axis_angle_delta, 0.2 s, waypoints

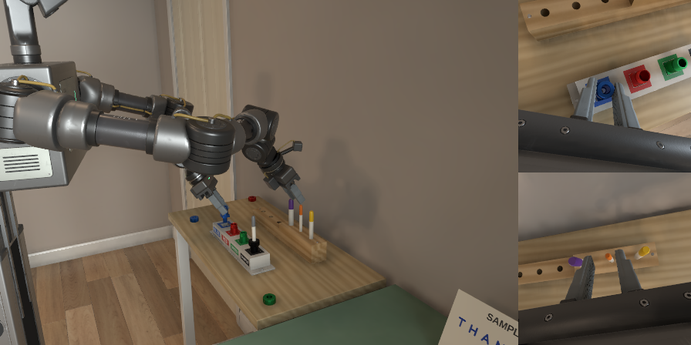R 710 -88 167, 56 15 -82, 26 -97 0, 29. L 524 70 94, 55 -18 -82, -31 -95 0, 22. Base. Camera 325 -1184 582, 23 93 -28, 97 -25 -2

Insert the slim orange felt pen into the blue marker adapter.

right position: 0.7 -0.1 -3.5; rotation: 0.41 -0.44 -0.80 0.7
left position: 0.0 0.0 -2.5; rotation: 0.23 -0.78 0.58 0.1; gripper: 1.7
base: 0.0 0.0 0.1
